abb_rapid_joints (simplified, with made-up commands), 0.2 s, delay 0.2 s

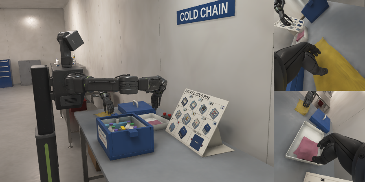R joints 91 45 -97 84 119 -57 -50, 559 -147 150, 0 0 -100, 19 98 0, 34, tips 13 16 104, 17 63 105, 4 63 105, -10 63 103, -23 65 92. L joints 71 90 -99 116 117 -44 -71, 352 313 37, 1 -2 -100, -23 97 -2, 53, tips 12 -6 104, 18 -72 105, 3 -73 106, -11 -73 102, -23 -75 91. Torso joints 717. Base. Camera -74 -1621 563, 33 93 -18, 94 -34 -4
T_ROB_R: MoveAbsJ [91.2,44.8,-97.1,84.1,119.2,-56.9,-49.8], v10, fine, tool0;
T_ROB_R: g_MoveTo 34.1;
T_ROB_R: Set_thumb [12.5,15.9,104.3];
T_ROB_R: Set_index [17.4,62.8,105.2];
T_ROB_R: Set_middle [3.6,62.5,105.0];
T_ROB_R: Set_ring [-10.5,62.5,102.5];
T_ROB_R: Set_little [-23.3,64.9,92.0];
T_ROB_L: MoveAbsJ [70.7,89.5,-98.9,116.0,116.6,-44.4,-71.5], v10, fine, tool0;
T_ROB_L: g_MoveTo 53.4;
T_ROB_L: Set_thumb [12.2,-6.4,104.4];
T_ROB_L: Set_index [18.0,-72.3,105.5];
T_ROB_L: Set_middle [3.1,-72.5,105.5];
T_ROB_L: Set_ring [-10.9,-73.3,102.0];
T_ROB_L: Set_little [-23.3,-74.9,91.3];
Set_torso [716.6];
Set_base [0.0,0.0,0.0];

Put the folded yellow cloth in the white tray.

T_ROB_R: MoveAbsJ [88.9,41.3,-93.2,75.6,124.5,-69.3,-68.2], v200, fine, tool0;
T_ROB_R: g_MoveTo 34.2;
T_ROB_R: Set_thumb [12.6,16.0,104.2];
T_ROB_R: Set_middle [3.7,62.4,105.0];
T_ROB_R: Set_ring [-10.5,62.6,102.5];
T_ROB_R: Set_little [-23.3,65.1,92.0];
T_ROB_L: MoveAbsJ [69.0,88.1,-100.1,114.5,116.9,-42.1,-73.4], v50, fine, tool0;
T_ROB_L: g_MoveTo 53.9;
T_ROB_L: Set_thumb [12.3,-6.1,104.4];
T_ROB_L: Set_index [18.0,-72.4,105.5];
T_ROB_L: Set_middle [3.1,-72.7,105.5];
T_ROB_L: Set_ring [-10.9,-73.5,102.0];
T_ROB_L: Set_little [-23.2,-74.9,91.3];
Set_base [0.1,0.0,0.0];
